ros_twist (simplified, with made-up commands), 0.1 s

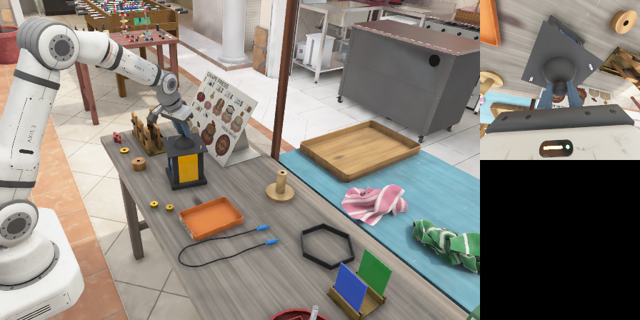R 637 202 207, 33 11 -94, -34 94 -1, 25. Camera 122 -787 810, 52 66 -55, 80 -60 4

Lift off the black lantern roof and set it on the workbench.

twist: {linear: {x: -0.004, y: -0.005, z: 0.024}, angular: {x: 0.00, y: 0.00, z: 0.00}}
gripper: {position: 0.000}
